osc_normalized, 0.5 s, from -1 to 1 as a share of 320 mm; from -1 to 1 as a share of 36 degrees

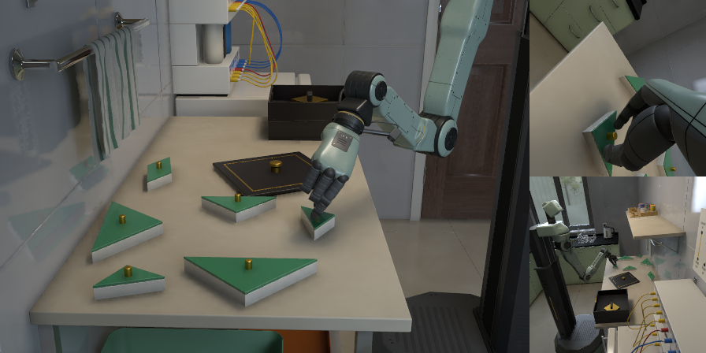R 436 463 848, 40 -4 -92, 11 99 0, 17, tips 19 30 149, 20 80 150, 8 52 89, -13 49 79. Base. Camera 415 1610 1332, 10 -93 -34, -99 -11 0

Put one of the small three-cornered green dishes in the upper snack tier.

[0.000, 0.000, 0.000, 0.000, 0.000, 0.000, 0.93, 0.001, 0.024, 0.000, 0.004, -0.023, 0.001, 0.000, 0.000, 0.000, 0.000, 0.000, 0.000, 0.000, 0.000, 0.000]
